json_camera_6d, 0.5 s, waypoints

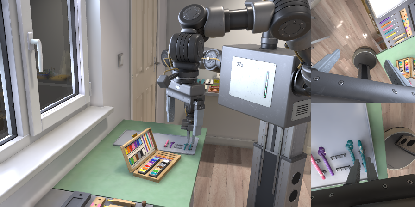R 200 213 1752, -2 96 29, 97 9 -22, 16. L 76 56 848, -2 96 29, -53 -25 81, 110. Base. Camera 756, 2 -96 -29
{"right": {"position": [0.200, 0.213, 1.752], "rotation": [0.234, -0.279, 0.931, 0.972, 0.086, -0.219], "gripper": 0.016}, "left": {"position": [0.076, 0.056, 0.848], "rotation": [-0.848, 0.140, -0.512, -0.530, -0.255, 0.809], "gripper": 0.110}, "base": [0.000, 0.000, 0.000]}

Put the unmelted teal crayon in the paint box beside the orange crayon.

{"right": {"position": [0.200, 0.235, 1.758], "rotation": [0.243, -0.277, 0.930, 0.970, 0.087, -0.227], "gripper": 0.016}, "left": {"position": [0.076, 0.056, 0.848], "rotation": [-0.848, 0.139, -0.512, -0.530, -0.255, 0.809], "gripper": 0.110}, "base": [0.000, 0.000, 0.000]}
